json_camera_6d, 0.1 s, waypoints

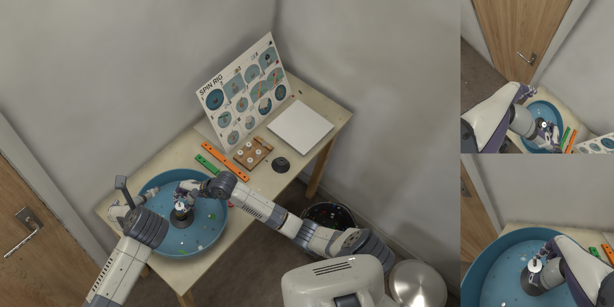R -174 182 1497, -42 75 51, -61 -65 45, 15, tips 16 25 124, 16 65 125, 7 45 63, -10 43 56, -22 42 51. L -235 111 1078, 17 -31 93, 89 -35 -28, 96, tips 15 12 123, 21 -106 124, 4 -106 125, -13 -107 122, -28 -104 102. Camera 1470, 0 -52 -85
{"right": {"position": [-0.174, 0.182, 1.497], "rotation": [-0.671, 0.127, -0.730, -0.614, -0.648, 0.452], "gripper": 0.015, "thumb": [0.016, 0.025, 0.124], "index": [0.016, 0.065, 0.125], "middle": [0.007, 0.045, 0.063], "ring": [-0.010, 0.043, 0.056], "little": [-0.022, 0.042, 0.051]}, "left": {"position": [-0.235, 0.111, 1.078], "rotation": [-0.414, -0.883, -0.221, 0.894, -0.348, -0.282], "gripper": 0.096, "thumb": [0.015, 0.012, 0.123], "index": [0.021, -0.106, 0.124], "middle": [0.004, -0.106, 0.125], "ring": [-0.013, -0.107, 0.122], "little": [-0.028, -0.104, 0.102]}}

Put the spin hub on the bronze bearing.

{"right": {"position": [-0.174, 0.187, 1.504], "rotation": [-0.667, 0.123, -0.735, -0.614, -0.650, 0.448], "gripper": 0.000, "thumb": [0.018, 0.046, 0.118], "index": [0.018, 0.046, 0.119], "middle": [0.007, 0.044, 0.063], "ring": [-0.010, 0.043, 0.056], "little": [-0.022, 0.042, 0.051]}, "left": {"position": [-0.235, 0.112, 1.079], "rotation": [-0.413, -0.883, -0.221, 0.894, -0.348, -0.282], "gripper": 0.096, "thumb": [0.015, 0.012, 0.123], "index": [0.021, -0.106, 0.124], "middle": [0.004, -0.106, 0.125], "ring": [-0.013, -0.107, 0.122], "little": [-0.028, -0.104, 0.102]}}
